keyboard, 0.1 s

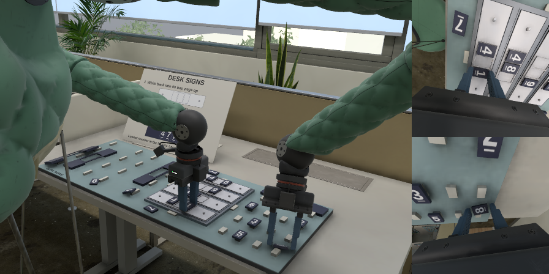R 190 528 787, -14 90 -42, 95 0 -31, 42. L -29 520 941, 1 100 0, 59 0 81, 33. Camera 560, 1 34 94, 100 -3 0

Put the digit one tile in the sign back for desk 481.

R> x11 L> d1 z15
